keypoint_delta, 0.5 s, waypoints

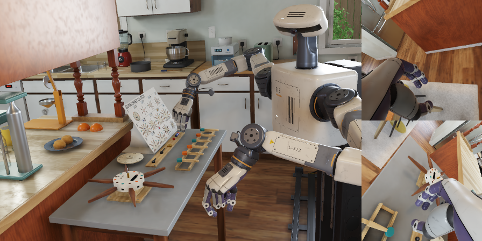R -33 592 1761, -18 98 7, -38 -1 -92, 25, tips 15 27 125, 23 67 125, 6 67 125, -10 40 66, -22 39 59. L 69 575 979, 0 100 0, 95 0 30, 33, tips 15 -23 124, 24 -71 126, 7 -71 126, -10 -40 66, -22 -39 59. Base. Camera 1593, -2 30 95, 100 8 0

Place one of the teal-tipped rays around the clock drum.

R508611527489499496500499502t500500500i500500500m500500500r500500500l500500500 L499500500505500501496500498t500500500i500499500r500500500l500500500 B500500500
